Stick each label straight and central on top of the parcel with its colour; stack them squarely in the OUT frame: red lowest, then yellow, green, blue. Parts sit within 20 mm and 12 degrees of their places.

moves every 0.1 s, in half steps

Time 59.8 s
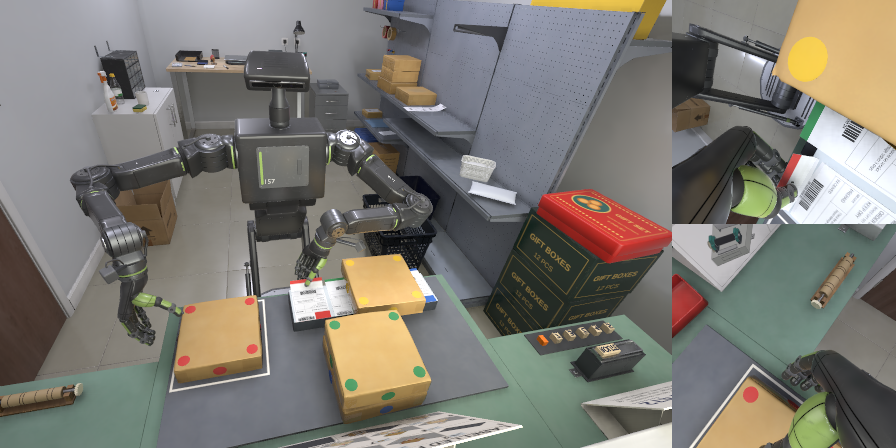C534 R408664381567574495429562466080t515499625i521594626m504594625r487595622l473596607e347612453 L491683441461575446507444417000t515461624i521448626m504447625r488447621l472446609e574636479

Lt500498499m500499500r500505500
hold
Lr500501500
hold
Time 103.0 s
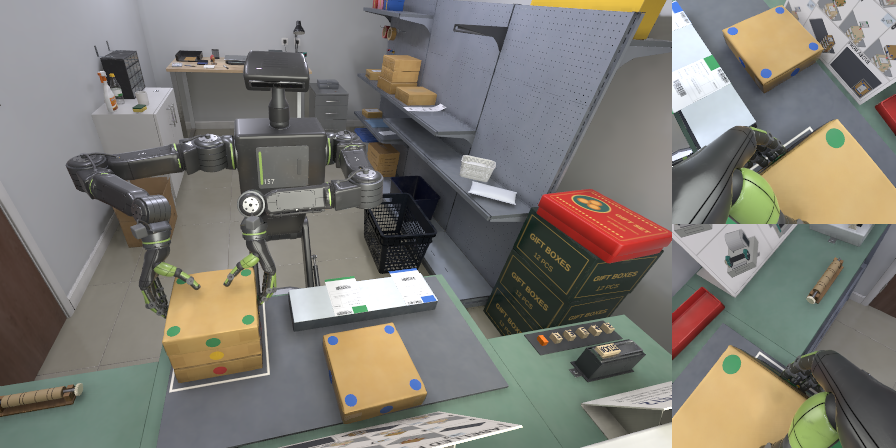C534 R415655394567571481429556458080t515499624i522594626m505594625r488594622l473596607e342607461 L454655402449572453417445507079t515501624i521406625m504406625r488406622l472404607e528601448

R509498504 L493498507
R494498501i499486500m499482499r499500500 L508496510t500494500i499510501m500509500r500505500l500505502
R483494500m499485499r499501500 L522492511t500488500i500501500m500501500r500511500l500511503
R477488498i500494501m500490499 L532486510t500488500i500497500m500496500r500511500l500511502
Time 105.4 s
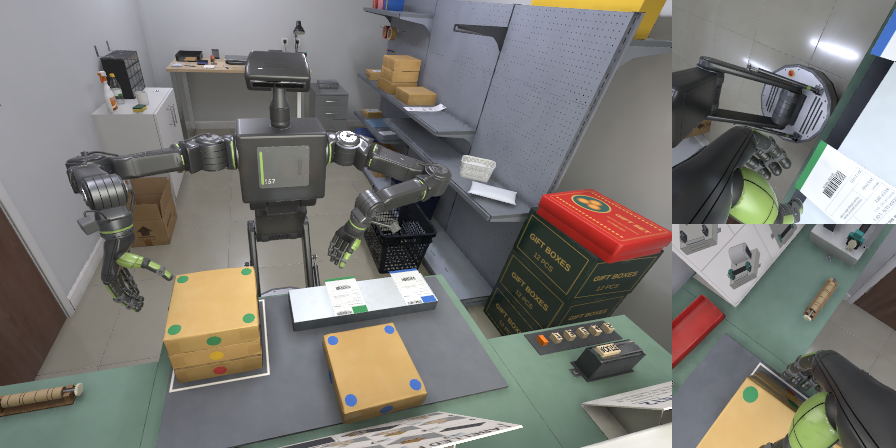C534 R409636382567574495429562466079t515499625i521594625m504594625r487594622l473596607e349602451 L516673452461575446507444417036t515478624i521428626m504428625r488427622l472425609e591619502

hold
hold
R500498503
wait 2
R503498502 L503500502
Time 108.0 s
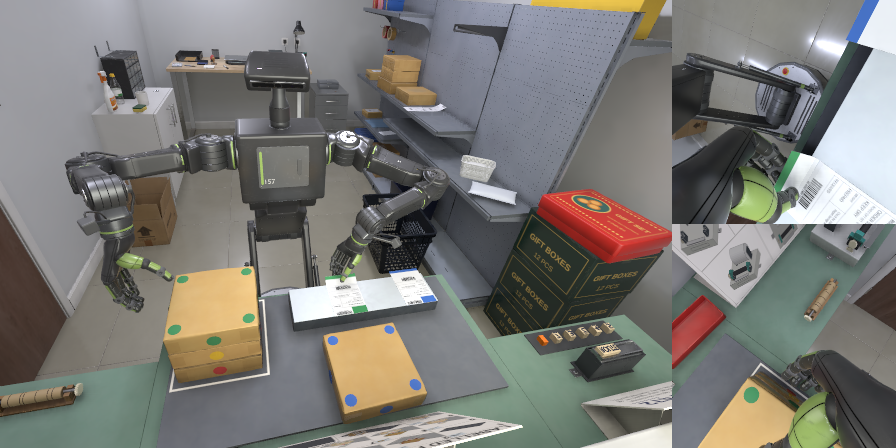C534 R409636381567574495429562466079t515499625i521594625m504594625r487594622l473596607e349602451 L518683447462575446507444417008t515465624i521443625m504441624r488442622l473440609e590622501

Lt500498501i500503501m500503501l500505500
Lt500497500i500504500m500504500r500506500l500505500
Lt500495500i500504500m500505500l500503500
Lm500505500l500502500
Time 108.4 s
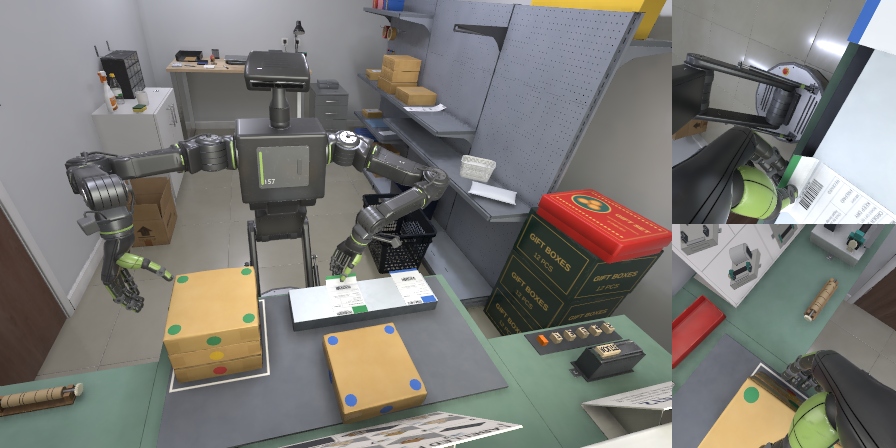C534 R409636381567574495429562466079t515499625i521594625m504594625r487594622l473596607e349602451 L518683448462575446507444417000t515462624i521447626m504446625r488449622l472446609e590622501

Lt500499500i500502499m500499500r500503499l500503500
Lt500498499i500502499m500499500r500504499l500504500
L499500502m500499499
hold
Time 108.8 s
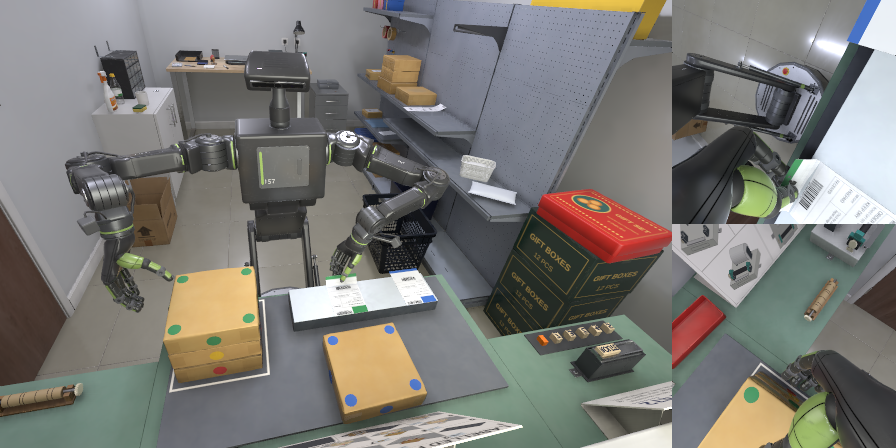C534 R409636381567574495429562466079t515499625i521594625m504594625r487594622l473596607e349602451 L518683448462575446507444417000t515463625i521450625m504447625r487452621l472450610e590622501

L501492498i500499500
L502478494
L502466490
L502462487
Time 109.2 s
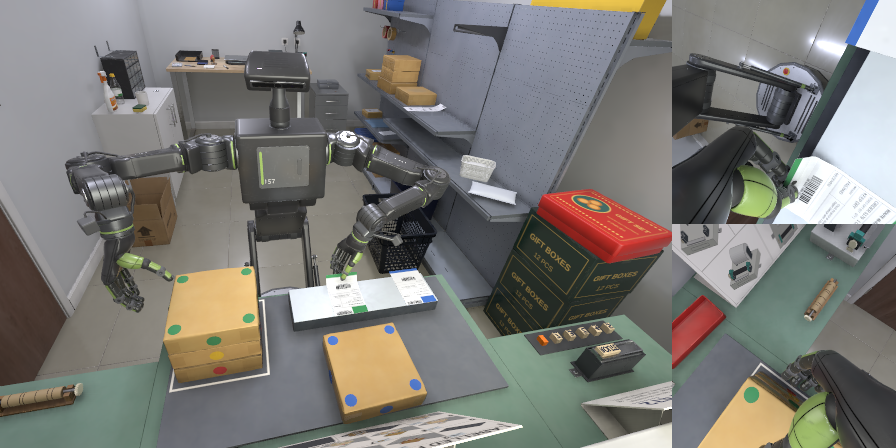C534 R409636381567574495429562466079t515499625i521594625m504594625r487594622l473596607e349602451 L518680447462575446507445417000t515463625i521450626m504447624r488453621l472451609e590621500

L504458481
L504452476
L507442473
L507440469
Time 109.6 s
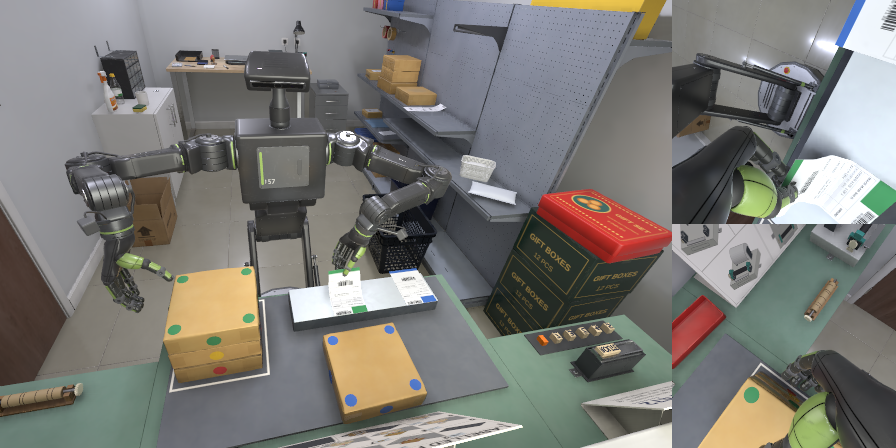C534 R409636381567574495429562466079t515499625i521594625m504594625r487594622l473596607e349602451 L520669441462575446507445417000t515463625i521450625m504447624r487453621l472451609e590617497

L510440465
L510440465
L503438468
L492434473496500499500
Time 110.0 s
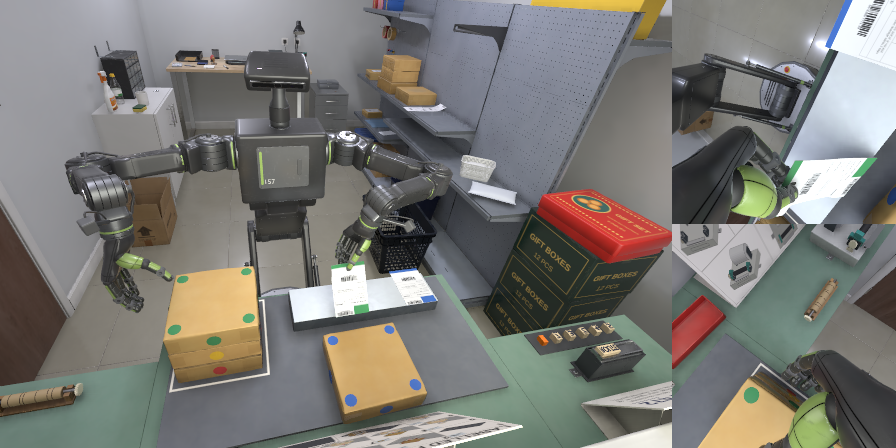C534 R409636381567574495429562466079t515499625i521594625m504594625r487594622l473596607e349602451 L521657433461575447507445417000t515463625i521450625m504447624r487452621l472451609e588613491

L473428476491500499500e484466464
L453420477490500498500
L434416476488500496500
L425420474488500496500
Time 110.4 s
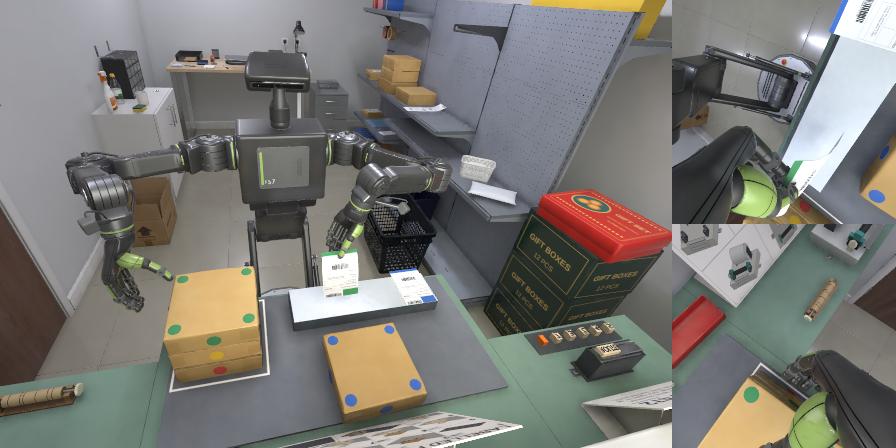C534 R409636382567574495429562466079t515499625i521594625m504594625r487594622l473596607e349602451 L512640427463572441506439421000t515463625i521450625m504447624r487452621l472451609e582605481

L422426472487500498500
L417432471487500498500
L411438470485500497500
L408446467485500497500
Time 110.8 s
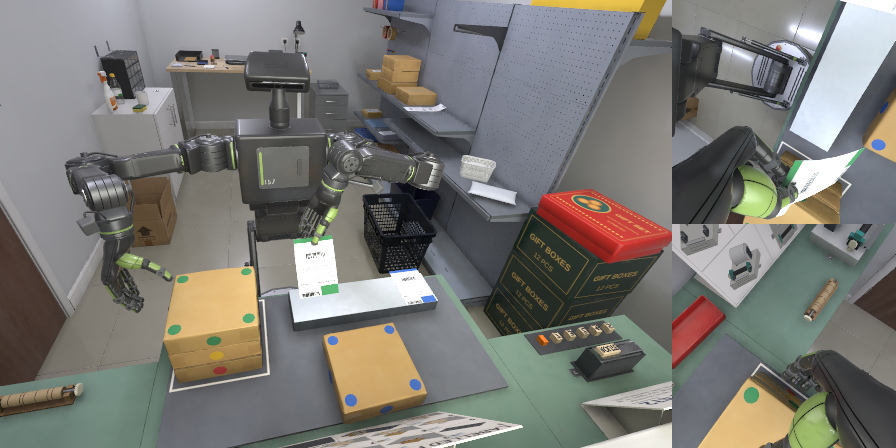C534 R409636381567574495429562466079t515499625i521594625m504594625r487594622l473596607e349602451 L494626420465567435504432427000t515463625i521450625m504447624r487452621l472451609e570596468

L407454466487500498500
L403460464487500498500
L400470464487500498500
L400478464485500497500
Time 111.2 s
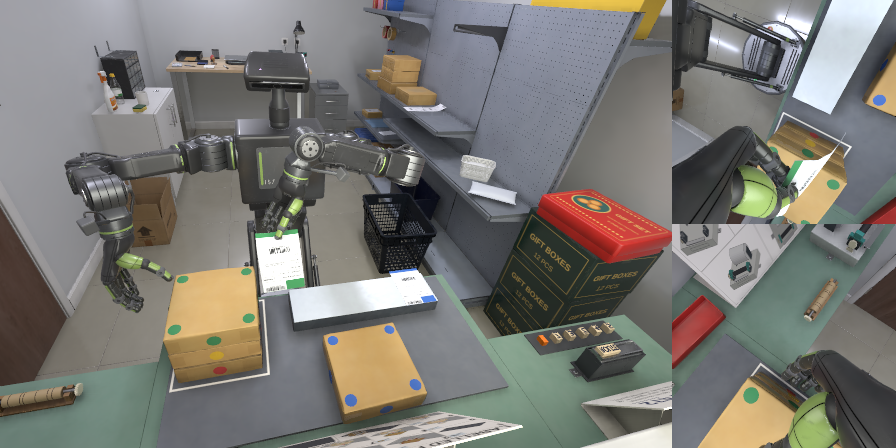C534 R409636381567574495429562466079t515499625i521594625m504594625r487594622l473596607e349602451 L472617411466562429503425434000t515463625i521450625m504447624r487452621l472451609e551588457

L399488463485500497500
L397498462486500500500
L402512463486500500500e405488479
L405522465487502498500e408474492
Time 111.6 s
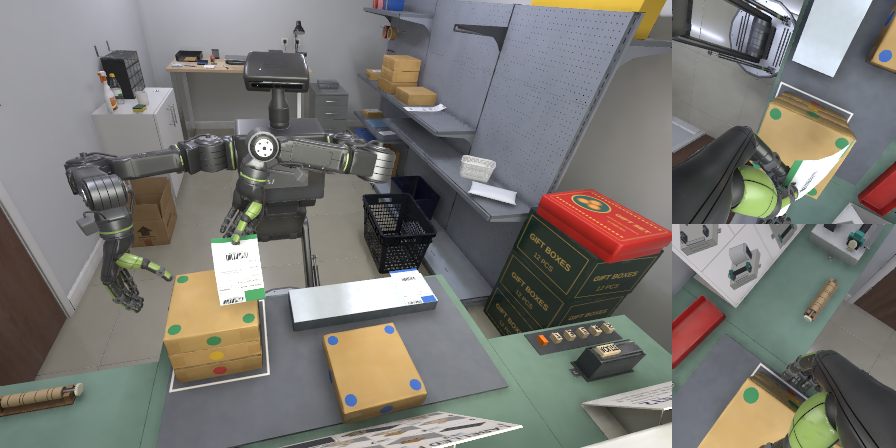C534 R408636381567574495429562466079t515499625i521594625m504594625r487594622l473596607e349602451 L450617402467555423502419441000t515463625i521450625m504447624r487452621l472451609e530584451

L419526470487502498500e420470500
L440524477488500499500e436482501
L465518487e461500500
L488508496e481504499
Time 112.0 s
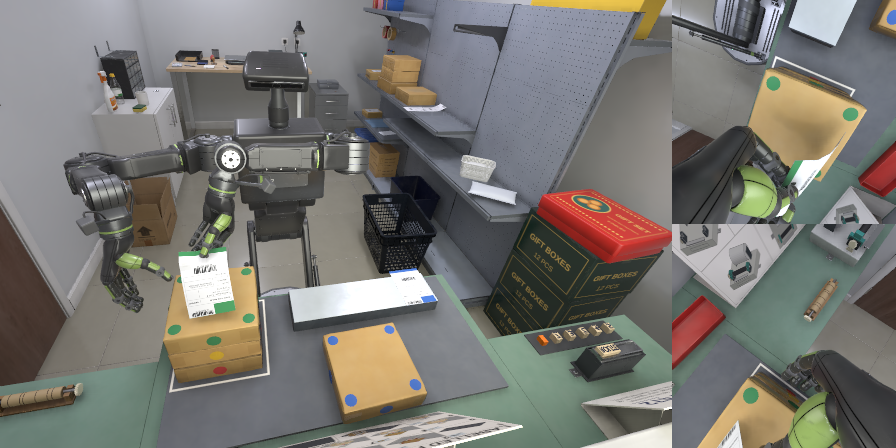C534 R408636381567574495429562466079t515499625i521594625m504594625r487594622l473596607e349602451 L436621397468550420500415447000t515463625i521450625m504447624r487452621l472451609e516580451

hold
hold
hold
hold
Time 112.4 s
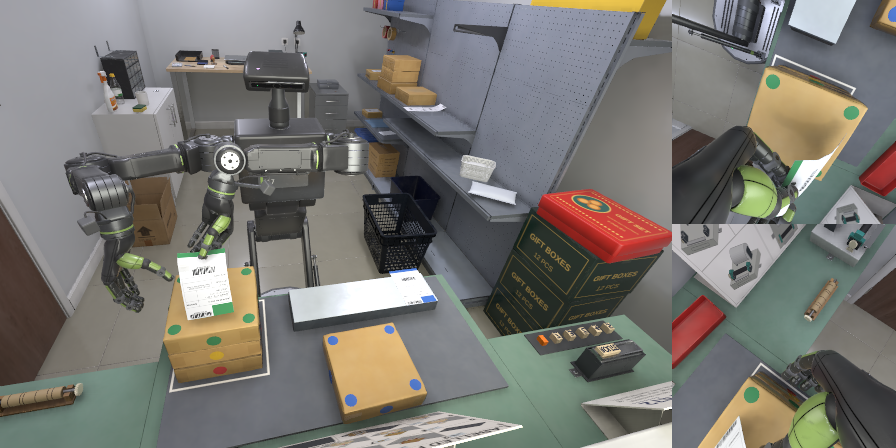C534 R409636381567574495429562466079t515499625i521594625m504594625r487594622l473596607e349602451 L436622396468550419500415447000t515463625i521450625m504447624r487452621l472451609e516580451

L504516505
R503498502 L506534512
R519500504503500502500 L505540521
R538500505506498502500 L500536527502500501500
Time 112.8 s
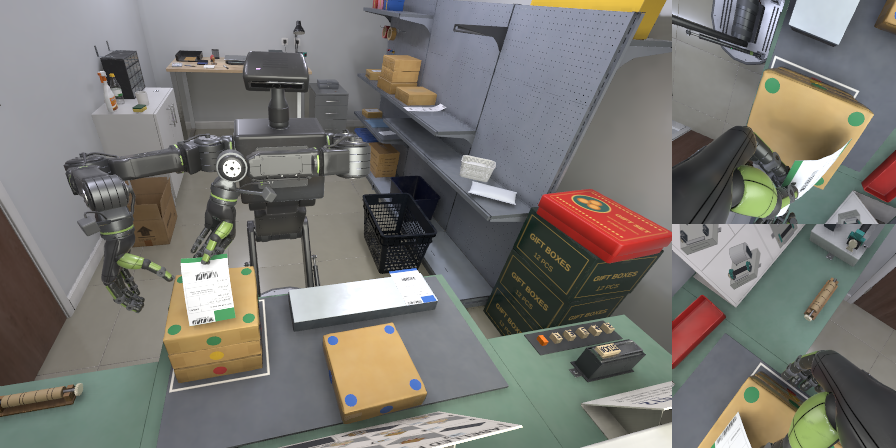C534 R409636381567574495429562466079t515499625i521594625m504594625r487594622l473596607e350602450 L436627398468550419500415447000t515463625i521450625m504447624r487452621l472451609e518583450

R560502505510498502500e535486464 L497534532504500501500
R571504506512500504500e547484455 L496534534506500502500
R579502506514498505500 L494534533509500501500
R580504508515498503500 L495534528513500502500
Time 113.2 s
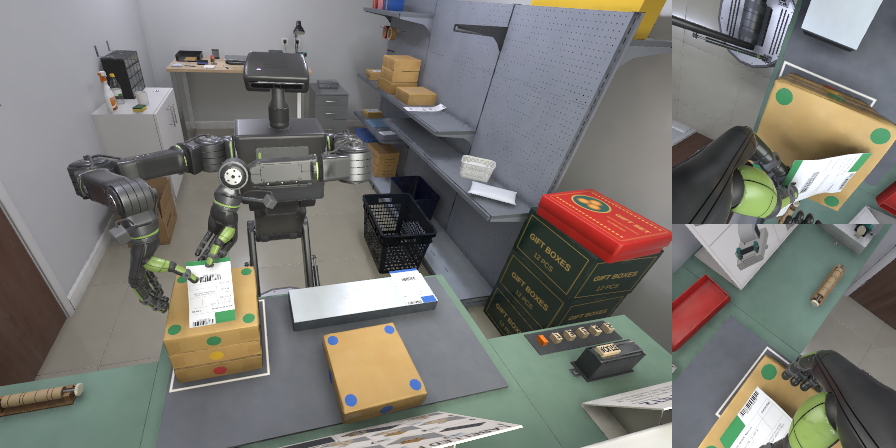C534 R422637382566575502428563471079t515499625i521594625m504594625r487594622l473596607e359600441 L435635404467552421501417445000t515463625i521450625m504447624r487452621l472451609e519586450

R575510508510500502500 L496538527519500504500
R564512510506500502500 L497538522523500506500
R550512513 L497536518524500507500
R540512513 L497532515524500507500
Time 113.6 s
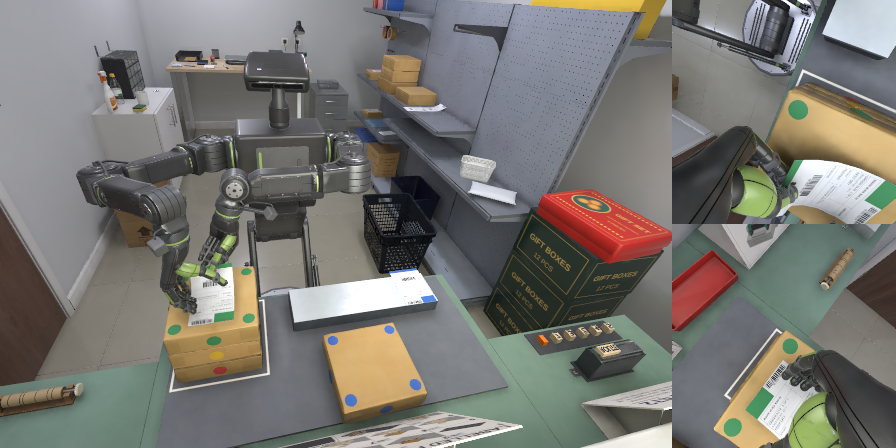C534 R437640384564576508427564475079t515499625i521594625m504594625r487594622l473596607e368600434 L434645409465563431504427431000t515463625i521450625m504447624r487452621l472451609e519592448

R523506509 L499518512
L501504506504502501500
hold
L500498503500500500500
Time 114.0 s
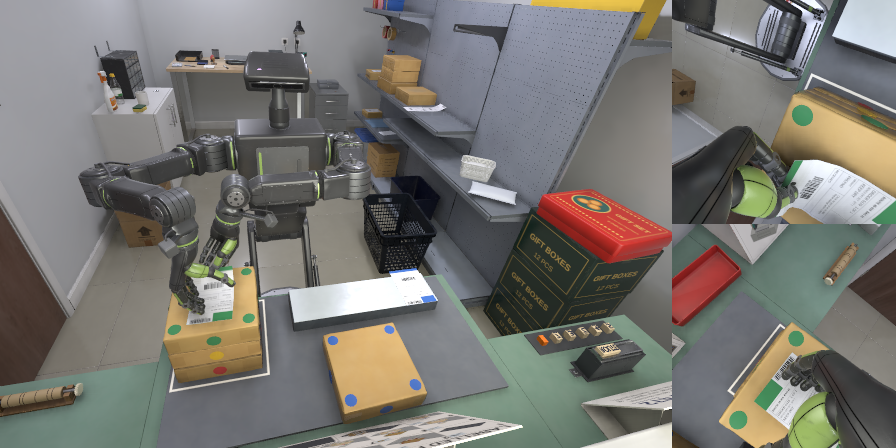C534 R440641385564576507427564475079t515499625i521594625m504594625r487594622l473596607e369600433 L433648411464567436505432427000t515463625i521450625m504447624r487452621l472451609e519595448

R502500504
R511510508 L503498502
R520520514500498500500
R516524511
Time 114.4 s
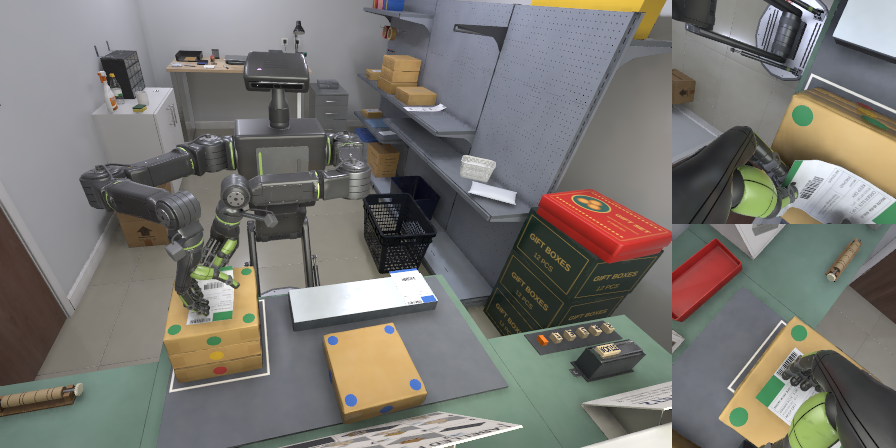C534 R442644386564576508428564474079t515499625i521594625m504594625r487594622l473596607e370601433 L433648411464567435505432427000t515463625i521450625m504447624r487452621l472451609e519595448

R508524506 Lt500497499
R502516504 Lt500499500i500499500
Ri500501500r500502500 Lt500501500m500499500r500499500l500499500
Rm500503500r500504500 Lt500503500i500496501m500496500r500496500l500496500
